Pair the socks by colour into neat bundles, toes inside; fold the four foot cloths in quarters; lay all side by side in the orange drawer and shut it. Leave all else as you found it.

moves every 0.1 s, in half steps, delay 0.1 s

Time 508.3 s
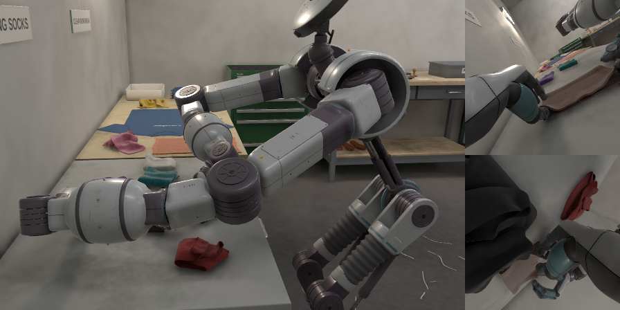C518 R450636539406532507511549414024t521536653i530580654m505580654e464579661 L396637528501586552511551415021t521463653i530421655m505421654e503590475

R522488485494506487500t500497500i500502500m500503500 L504494468486500498500t500504500i500496500m500496500
R520484488494506487500 L503494472484500498500t500501500i500499500m500499500
R515480496492506485500i500502500 L502488482482500498500t500504500i500496500m500496500e500470484
R510472499488508484500t501499500i500502500m500501500 L501476490482500498500t500501500i500499500m500499500e498462482
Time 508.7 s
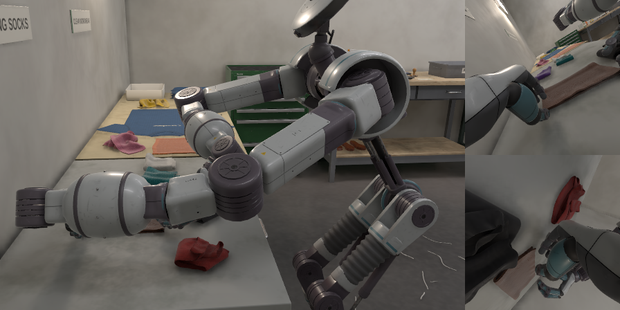C518 R455633537409542509511544411030t521533653i530582654m505583654e464580659 L397636521502591542512541410027t521466653i530418655m505418655e504586471

R506458503482508482500t501498500i500502500m500502500 L501460494480500498500t500504500i500496500m500496500
R506448503479506477500e500486532 L500450496476500497500t500501500i500499500m500499500
R504442502479506475500t500498500i500502500m500502500e500484534 L500442500476500497500t500504500i500496500m500496500
R502444502481506478500t500498500i500502500e502488531 L500448500480500498500t500501500i500499500m500499500
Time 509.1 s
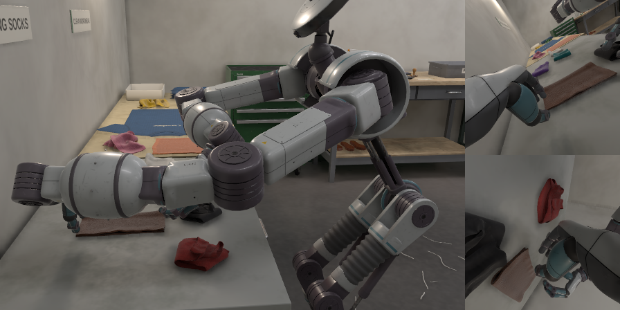C518 R457624537417556507512530405033t522531653i530584654m505585654e464578665 L397627519504596527512526404033t521468653i530415655m505415655e503576468

R500452504487506478500 L500462500484500498500t500505500i500496500m500496500
R496462503490506479500t500498500i500501500m500501500 L500476502488498499500t500501500i500499500m500499500
R495470507494508481500 L499484506490492499500t500504500i500496500m500496500
R494472513496510481500i500501500 L499486508490486499500t500501500i500499500m500499500
